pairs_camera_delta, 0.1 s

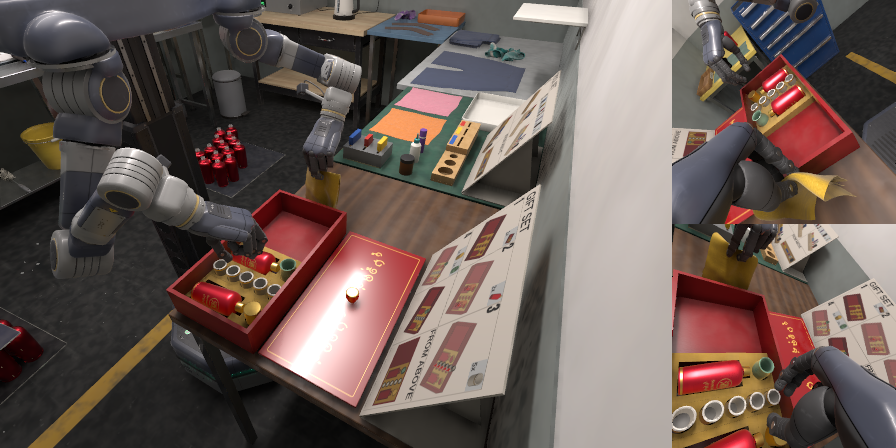R -184 56 666, 0 75 66, 93 -25 27, 27, tips 15 26 124, 23 68 125, 7 68 125, -10 40 66, -21 39 59. L -47 -130 889, 1 73 68, 48 -60 64, 0, tips 14 -36 125, 25 -50 125, 3 -50 126, -10 -43 56, -22 -42 51. Base. Camera 631, 0 -75 -66

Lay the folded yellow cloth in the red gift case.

R: position x=+0 y=+0 z=+0 thumb thumb_x=+0 thumb_y=+0 thumb_z=+0 index index_x=+0 index_y=+1 index_z=+0 middle middle_x=-1 middle_y=+0 middle_z=-1 little little_x=-1 little_y=+0 little_z=+0 | L: position x=-17 y=+28 z=-14 rotation rx=+1.1 ry=+0.3 rz=-0.3 thumb thumb_x=+4 thumb_y=-28 thumb_z=-11 index index_x=-5 index_y=+12 index_z=-5 middle middle_x=+2 middle_y=+12 middle_z=-6 ring ring_x=+0 ring_y=+0 ring_z=+0 little little_x=+1 little_y=+1 little_z=+1 | base forward=+0 left=+0 turn_left=+0.0
